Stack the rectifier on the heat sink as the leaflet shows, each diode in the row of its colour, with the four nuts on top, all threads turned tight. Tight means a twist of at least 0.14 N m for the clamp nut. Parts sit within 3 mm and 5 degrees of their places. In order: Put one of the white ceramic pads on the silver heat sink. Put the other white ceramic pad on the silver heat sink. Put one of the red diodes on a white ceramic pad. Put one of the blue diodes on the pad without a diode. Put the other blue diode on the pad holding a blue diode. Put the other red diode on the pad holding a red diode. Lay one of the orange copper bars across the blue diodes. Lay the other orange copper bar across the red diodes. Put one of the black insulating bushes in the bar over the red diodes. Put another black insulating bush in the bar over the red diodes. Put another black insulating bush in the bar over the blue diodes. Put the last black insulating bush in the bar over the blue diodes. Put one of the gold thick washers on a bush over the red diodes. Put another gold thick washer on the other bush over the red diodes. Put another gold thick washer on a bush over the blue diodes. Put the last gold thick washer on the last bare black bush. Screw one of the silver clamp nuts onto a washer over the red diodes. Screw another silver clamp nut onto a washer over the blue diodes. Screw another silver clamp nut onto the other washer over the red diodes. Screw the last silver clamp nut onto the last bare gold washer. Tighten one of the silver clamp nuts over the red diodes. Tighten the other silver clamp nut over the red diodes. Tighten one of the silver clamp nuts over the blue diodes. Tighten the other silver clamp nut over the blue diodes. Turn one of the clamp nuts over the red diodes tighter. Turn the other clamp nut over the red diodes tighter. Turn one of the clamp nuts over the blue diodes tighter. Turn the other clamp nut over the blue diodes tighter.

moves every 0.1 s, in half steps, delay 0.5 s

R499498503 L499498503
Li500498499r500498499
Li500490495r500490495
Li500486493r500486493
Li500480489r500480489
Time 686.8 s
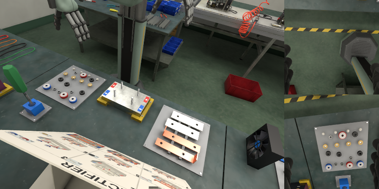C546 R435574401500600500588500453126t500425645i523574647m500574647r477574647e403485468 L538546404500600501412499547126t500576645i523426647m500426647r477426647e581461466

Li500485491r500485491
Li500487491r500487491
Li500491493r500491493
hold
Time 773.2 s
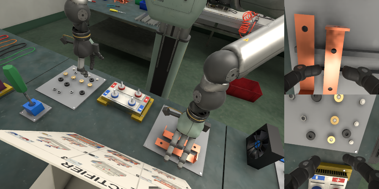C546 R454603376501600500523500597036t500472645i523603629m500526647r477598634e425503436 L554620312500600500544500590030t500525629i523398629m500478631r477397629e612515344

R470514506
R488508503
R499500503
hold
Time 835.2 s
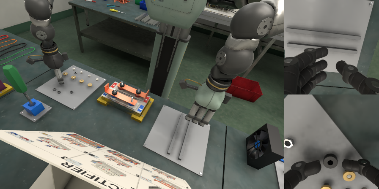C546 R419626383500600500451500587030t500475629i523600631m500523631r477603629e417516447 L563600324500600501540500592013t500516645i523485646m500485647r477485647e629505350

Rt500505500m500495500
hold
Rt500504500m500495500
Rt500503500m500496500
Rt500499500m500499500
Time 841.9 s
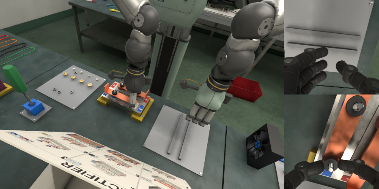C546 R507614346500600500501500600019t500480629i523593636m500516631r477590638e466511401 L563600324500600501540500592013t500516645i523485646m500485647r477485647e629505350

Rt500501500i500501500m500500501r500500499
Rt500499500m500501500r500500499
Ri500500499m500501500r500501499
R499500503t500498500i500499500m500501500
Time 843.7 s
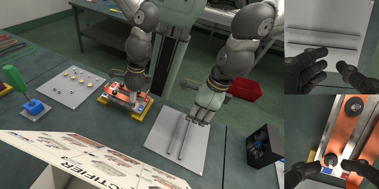C546 R507610346500600500501500600027t500476629i523594636m500521631r477591638e466510401 L563600323500600501540499592013t500516645i523485646m500485647r477485647e629505350

R407500557r500502498
R409502556
R407502557
R412516553
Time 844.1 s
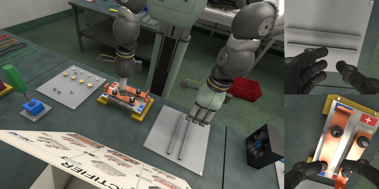C546 R495602353500600499501501600028t500477629i523600631m500522631r477600632e455504408 L563600324500600501540500592013t500516645i523485646m500485647r477485647e629505350

R423540548
R439562539e471530528
R460576524
R478570514
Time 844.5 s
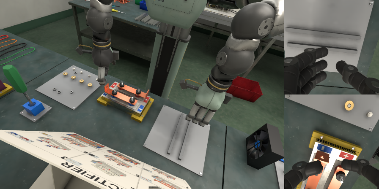C546 R474603365500600499501501600028t500477629i523603629m500522631r477602629e438502421 L563600324500600501540499592013t500516645i523485646m500485647r477485647e629505350

R489550509
R494526507
hold
R499500503
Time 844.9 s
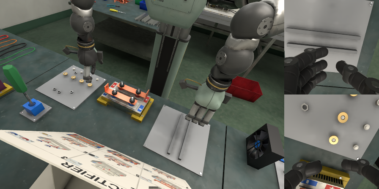C546 R459611374500600500501500600028t500477629i523603629m500522631r477602629e427505432 L563600324500600501540500592013t500516645i523485646m500485647r477485647e629505350

hold
R501498502
hold
hold
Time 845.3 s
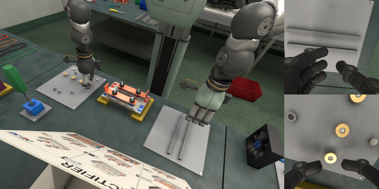C546 R456623376500600500501500600028t500477629i523603629m500522631r477602629e426512432 L563600324500600501540499592013t500516645i523485646m500485647r477485647e629505350

R503498501
hold
R503498501
hold
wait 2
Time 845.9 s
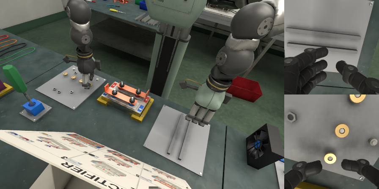C546 R456623376500600500501500600028t500477629i523603629m500522631r477602629e426512432 L563600324500600501540499592013t500516645i523485646m500485647r477485647e629505350

R499502503
R496506502
R496508502
R499508503
R501508502
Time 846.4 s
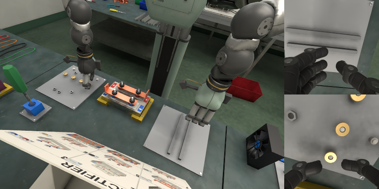C546 R456623376500600500501500600028t500477629i523603629m500522631r477602629e426512432 L563600324500600501540499592013t500516645i523485646m500485647r477485647e629505350

R501506502
R499504503
hold
hold
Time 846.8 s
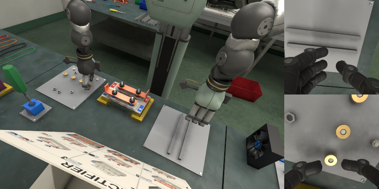C546 R456624376500600500501500600028t500477629i523603629m500522631r477602629e426513432 L563600324500600501540499592013t500516645i523485646m500485647r477485647e629505350

Rt500502500m500498500
Rt500505500m500495500
Rt500508500m500492500
Rt500504500m500495500
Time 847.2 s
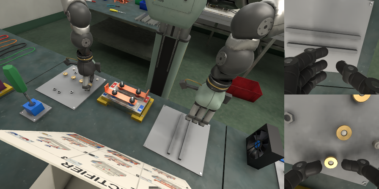C546 R455626376500600500501500600028t500477629i523603629m500522631r477602629e426514432 L563600324500600501540499592013t500516645i523485646m500485647r477485647e629505350

Rt500503500m500495500
Rt500502500m500496500
Rt500499500i500499501m500498499r500500501
Rt500500499i500494505m500496498r500497503
Rr500494505
Rt500503498i500494505m500496498r500494505
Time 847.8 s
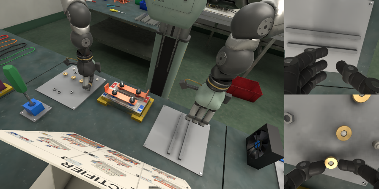C546 R455626376500600500501500600017t500482629i523603629m500517631r477602629e426514432 L563600324500600501540499592013t500516645i523485646m500485647r477485647e629505350

Ri500494505r500494505
Ri500494505r500494505
Rt500502499r500493505
R501498502i500499501r500497502
R501488502
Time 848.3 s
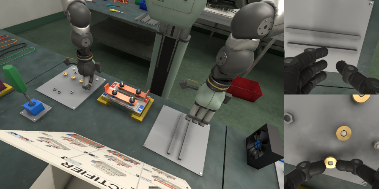C546 R455626376500600500501500600014t500482629i523600631m500514630r477601630e426514432 L563600324500600501540500592013t500516645i523485646m500485647r477485647e629505350

R501472502r500499501
R507446501
R514426498
R526416495t500503499m500496499r500502499e514452496
